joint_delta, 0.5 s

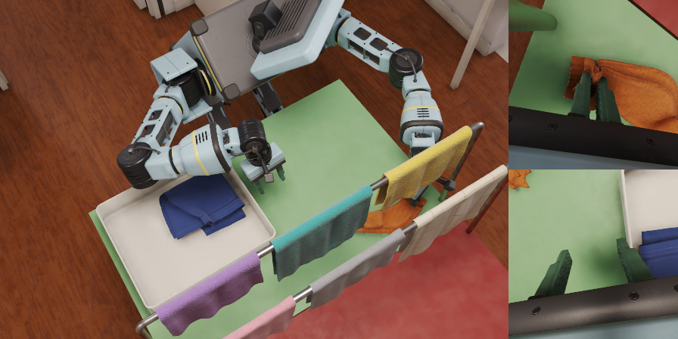R joints 147 49 -85 116 102 -92 69, 490 -187 940, 21 12 -97, 1 -99 -12, 59. L joints 132 19 -96 55 92 -83 53, 709 180 797, 13 1 -99, 30 -95 3, 9. Torso joints 242. Base. Camera 1141 -568 2372, -43 22 -87, 52 85 -4

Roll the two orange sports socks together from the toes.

R500499500499500500499500 L494493502489500501497499 B500500500
